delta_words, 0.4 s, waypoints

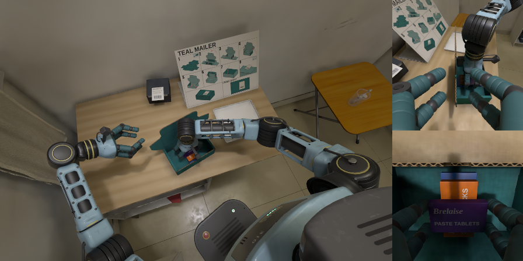R -44 857 310, 0 100 1, -84 0 -54, 69, tips 19 -42 131, 19 43 131, -19 43 131, -19 -42 131. L -214 624 268, 74 50 45, 51 1 -86, 30, tips 19 23 131, 19 -23 131, -19 -24 132, -19 23 131. Base. Camera 1701, -1 90 43, 100 1 0

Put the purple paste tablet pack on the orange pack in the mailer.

R down 1 open 7t500495500i500505500m500505500r500496500 L right 0 open 1t500499500i500500500m500500500r500500500 B500500500
